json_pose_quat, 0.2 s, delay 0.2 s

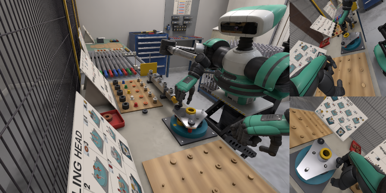R 408 42 85, 0 0 -100, 97 26 0, 22, tips 15 18 125, 16 66 124, 7 44 74, -10 40 66, -21 39 59. L 416 391 144, -1 0 -100, -49 87 1, 24, tips 17 -20 107, 17 -74 108, 7 -43 74, -10 -40 66, -21 -39 59. Base. Camera 808 591 480, -29 -83 -48, -95 32 1
{"right": {"position": [0.408, 0.042, 0.085], "rotation": [0.000, -0.610, -0.792, -0.002], "gripper": 0.022, "thumb": [0.015, 0.018, 0.125], "index": [0.016, 0.066, 0.124], "middle": [0.007, 0.044, 0.074], "ring": [-0.010, 0.040, 0.066], "little": [-0.021, 0.039, 0.059]}, "left": {"position": [0.416, 0.391, 0.144], "rotation": [0.004, 0.256, -0.967, -0.002], "gripper": 0.024, "thumb": [0.017, -0.020, 0.107], "index": [0.017, -0.074, 0.108], "middle": [0.007, -0.043, 0.074], "ring": [-0.010, -0.040, 0.066], "little": [-0.021, -0.039, 0.059]}, "base": [0.000, 0.000, 0.000]}

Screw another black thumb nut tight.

{"right": {"position": [0.419, 0.061, 0.083], "rotation": [0.001, -0.608, -0.794, 0.000], "gripper": 0.028, "index": [0.015, 0.079, 0.126], "middle": [0.006, 0.044, 0.074], "little": [-0.021, 0.039, 0.060]}, "left": {"position": [0.417, 0.391, 0.143], "gripper": 0.023, "thumb": [0.016, -0.020, 0.107], "ring": [-0.010, -0.040, 0.065]}}
